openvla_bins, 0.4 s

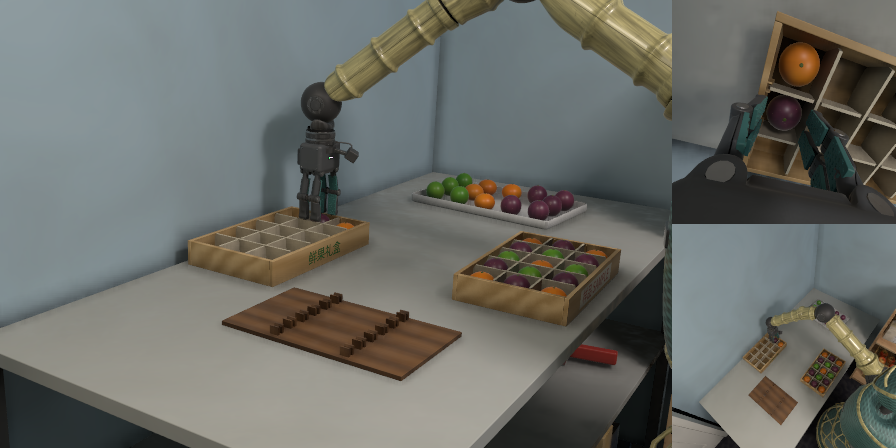R -38 -33 1825, -3 96 27, -54 21 -81, 54. Base. Camera 1321, 3 -96 -28

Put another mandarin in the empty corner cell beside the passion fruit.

142 98 128 129 130 129 123 128 128 128
